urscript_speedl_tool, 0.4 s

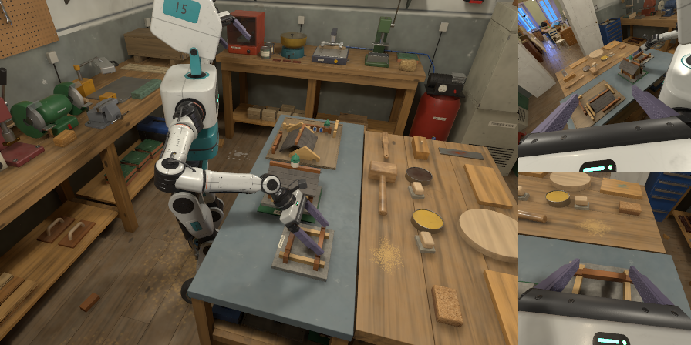R 214 801 745, 69 69 -21, -29 0 -96, 119. L -100 395 1604, 64 50 -58, -72 12 -68, 128. Base. Camera 881, 0 59 81, 100 -1 0

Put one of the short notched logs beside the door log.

speedl(in_tool([0.112, -0.134, -0.002, 0.32, 0.03, -0.29]), a=5) # right
rq_move(98) # right
speedl(in_tool([0.000, 0.000, 0.000, 0.00, 0.00, 0.00]), a=5) # left
rq_move(0) # left
set_base([0.000, 0.000, 0.000])
